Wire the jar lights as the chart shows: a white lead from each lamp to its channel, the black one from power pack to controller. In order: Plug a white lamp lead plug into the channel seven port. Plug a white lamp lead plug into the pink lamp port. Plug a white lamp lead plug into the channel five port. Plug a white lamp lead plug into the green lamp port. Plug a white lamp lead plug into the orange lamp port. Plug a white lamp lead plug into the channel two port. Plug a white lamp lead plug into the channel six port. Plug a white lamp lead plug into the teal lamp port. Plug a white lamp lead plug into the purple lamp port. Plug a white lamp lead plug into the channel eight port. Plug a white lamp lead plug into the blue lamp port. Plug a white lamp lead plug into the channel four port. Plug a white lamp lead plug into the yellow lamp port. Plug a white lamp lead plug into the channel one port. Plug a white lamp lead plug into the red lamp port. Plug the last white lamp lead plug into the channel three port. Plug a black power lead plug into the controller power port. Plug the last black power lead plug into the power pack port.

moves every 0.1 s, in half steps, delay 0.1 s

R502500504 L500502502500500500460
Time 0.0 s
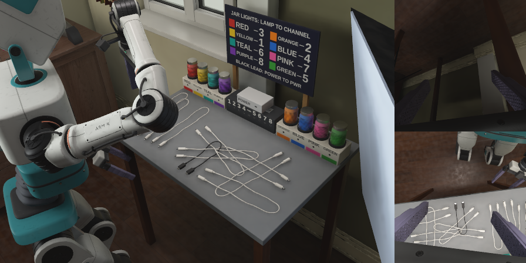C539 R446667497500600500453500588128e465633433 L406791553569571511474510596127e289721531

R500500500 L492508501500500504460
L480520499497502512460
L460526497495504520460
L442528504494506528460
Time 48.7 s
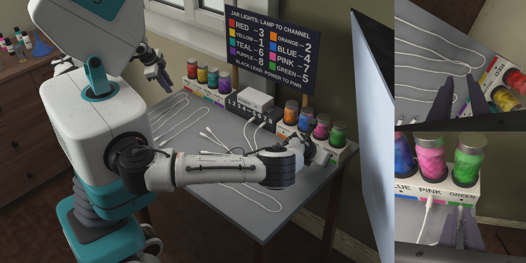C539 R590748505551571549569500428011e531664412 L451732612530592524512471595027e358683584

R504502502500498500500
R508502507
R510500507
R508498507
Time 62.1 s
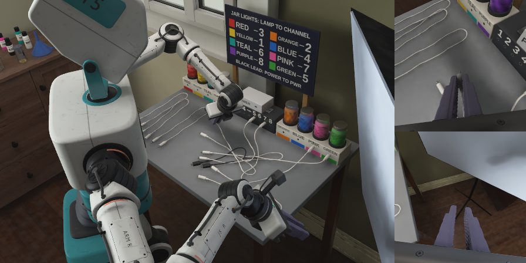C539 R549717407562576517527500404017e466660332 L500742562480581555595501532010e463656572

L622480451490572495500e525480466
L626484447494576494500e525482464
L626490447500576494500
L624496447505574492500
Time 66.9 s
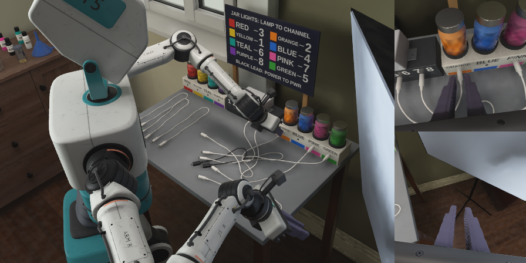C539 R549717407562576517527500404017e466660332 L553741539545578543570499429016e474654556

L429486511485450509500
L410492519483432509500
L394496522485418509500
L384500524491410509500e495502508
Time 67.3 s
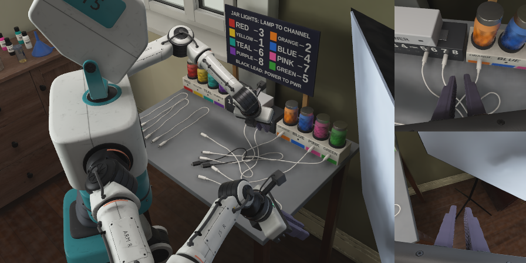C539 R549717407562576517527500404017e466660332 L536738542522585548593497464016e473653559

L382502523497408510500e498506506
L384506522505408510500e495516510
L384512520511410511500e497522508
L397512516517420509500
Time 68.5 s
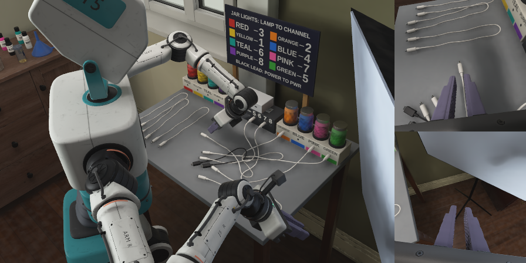C539 R549717407562576517527500404017e466660332 L494741549456578545572500570016e471660563

L496504504500500500510
L491510509
L482522521500498500500
L474534530500494500500
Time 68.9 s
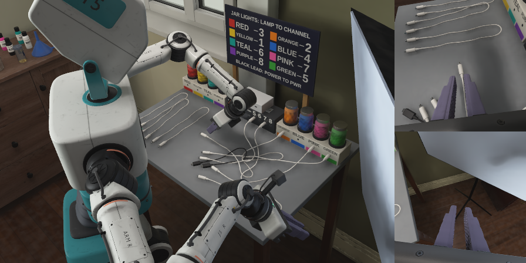C539 R549717407562576517527500404017e466660332 L492744551456578545571500570018e469661565

L467544536500494500500
L469546534500494500500
L478540524e489512513
L489530513
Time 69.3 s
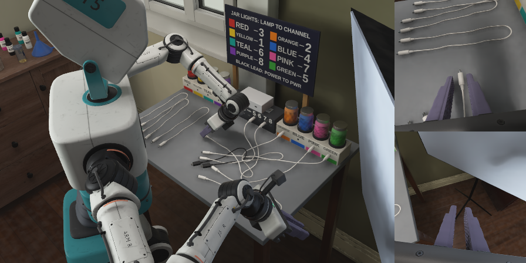C539 R549717407562576517527500404017e466660332 L485753558454577543568500573026e465665570

L496518504
L498508502
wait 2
L500502500500500500474
hold
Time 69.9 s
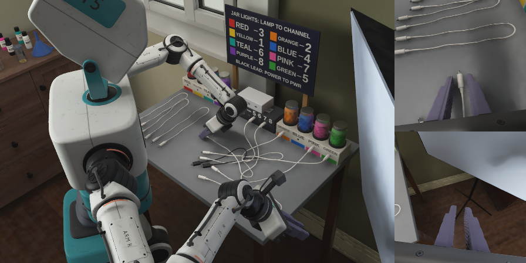C539 R549717407562576517527500404017e466660332 L485756558454578543568500573026e465666570

hold
L500502500
hold
hold
L500498502
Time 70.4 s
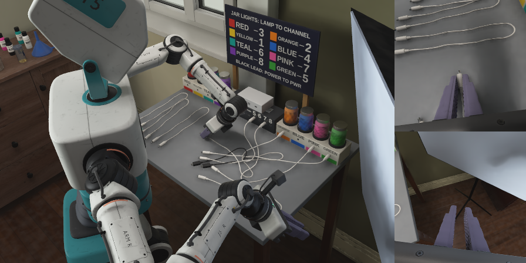C539 R549717407562576517527500404017e466660332 L485756558454577543568500573011e465666570

L500490502
L500472500
L500452500
L504448504496506500500
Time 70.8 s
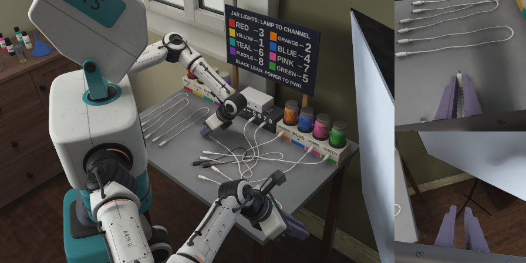C539 R549717407562576517527500404017e466660332 L485751558454578543568500573011e465664571

L511456511492518497500
L522464526488538495500
L535470539482562493500e459460537
L545474547482580493500e444462546
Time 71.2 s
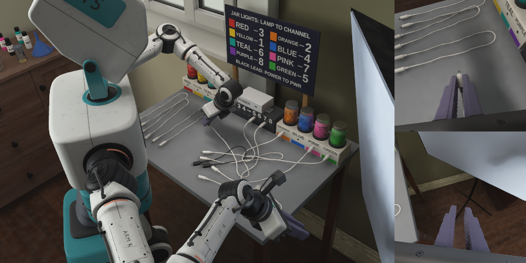C539 R549717407562576517527500404017e466660332 L490741564471584546587503550011e458655578

L550478554487590491500e432466549
L554484554495594492500
L554490552503596490500
L553498548511594491500
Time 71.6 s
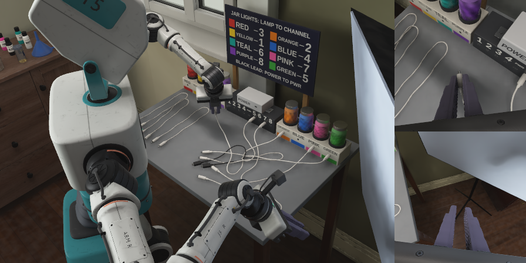C539 R549717407562576517527500404017e466660332 L501738576511586549598498481011e442650588

L549506544517588491500e417524542
L542518535519574491500e425538535
L530532526515552493500e450542520
L519540517510530495500
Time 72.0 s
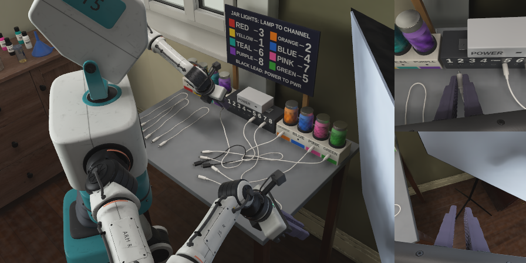C539 R549717407562576517527500404017e466660332 L510741584542579544574499432011e427657595

L509542511506514496500
L506536506
L506520506
L506508506
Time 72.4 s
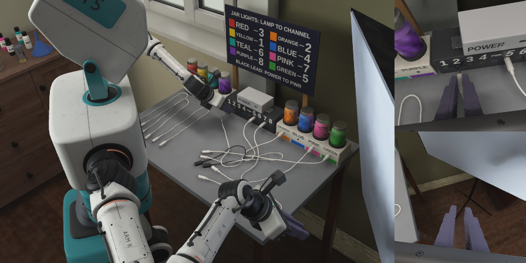C539 R549717407562576517527500404017e466660332 L512748585546577544569500428011e428660595

hold
L502500500
hold
hold
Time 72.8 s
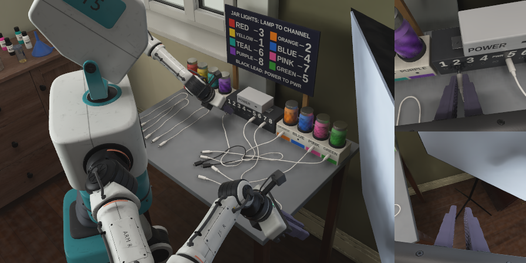C539 R549717407562576517527500404017e466660332 L512749586546577544569500428011e428660595

hold
hold
L504500506500502500500
L507500511
L507498511500502500500
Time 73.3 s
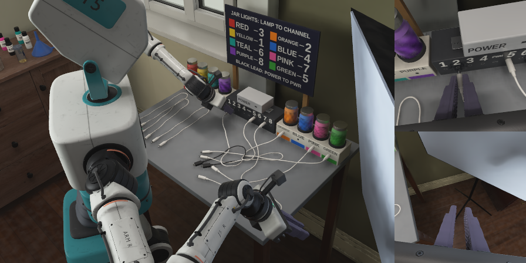C539 R549717407562576517527500404017e466660332 L513749586546577544569500428011e428660595

L507498509
L511496511
L517494517502500498500
L520492522504498496500
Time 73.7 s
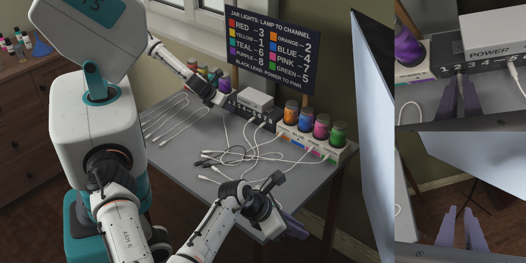C539 R548717406562576517527500404017e466660332 L514748588546578543568500427011e428660595

L524490526506498494500
L524490526
L520490524
hold
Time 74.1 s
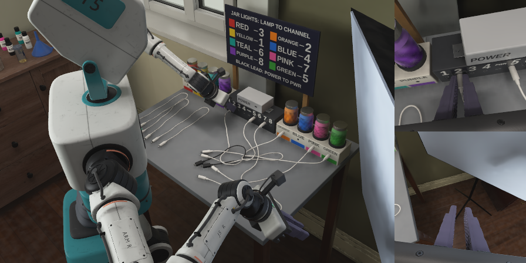C539 R548717406562576517527500404017e466660332 L515748589545578543568501427011e428660594

L518490521
L513494513504500494500
L506498506502500496500
L500500500
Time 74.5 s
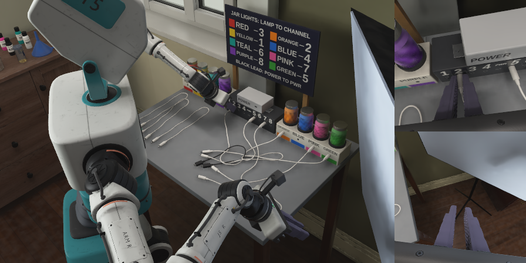C539 R549717406562576517527500404017e466660332 L516748589545578543568500427011e428660595

L496502496500500498500
L496502494
hold
hold
